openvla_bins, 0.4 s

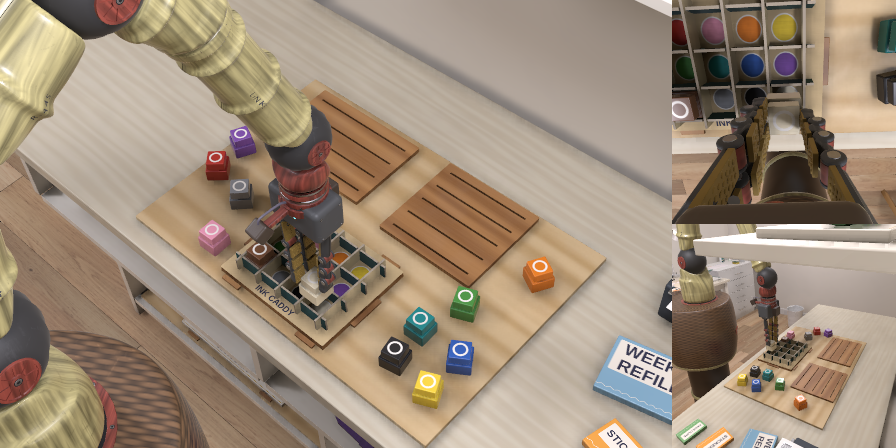R -31 68 1477, 5 62 78, 72 52 -46, 29. Base. Camera 2109, -7 -63 -77

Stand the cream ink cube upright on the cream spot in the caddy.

130 133 132 129 129 128 45 128 128 128
